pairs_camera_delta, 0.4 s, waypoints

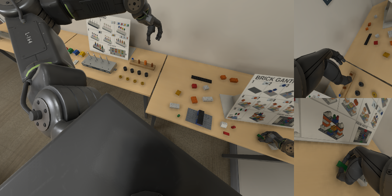R 684 237 595, -12 40 91, 80 -49 33, 5, tips 15 26 90, 15 50 91, 5 37 56, -8 33 50, -18 33 45. L 33 -288 488, 0 48 88, -74 59 -32, 45, tips 12 -10 104, 20 -68 105, 5 -68 105, -8 -34 55, -18 -33 50. Base. Camera 1416, 0 -48 -88

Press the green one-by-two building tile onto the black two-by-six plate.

R: position x=-1 y=-9 z=-16 grip=-5 thumb thumb_x=+0 thumb_y=+5 thumb_z=-1 index index_x=+1 index_y=-5 index_z=-2 middle middle_x=+0 middle_y=+1 middle_z=-3 ring ring_x=+0 ring_y=+1 ring_z=-2 little little_x=+0 little_y=+1 little_z=-1 | L: position x=+0 y=+0 z=+0 grip=+1 thumb thumb_x=+0 thumb_y=+0 thumb_z=+0 index index_x=+0 index_y=+0 index_z=+0 middle middle_x=+0 middle_y=+0 middle_z=+0 little little_x=+1 little_y=+0 little_z=+0 | base forward=+0 left=+0 turn_left=+0.0
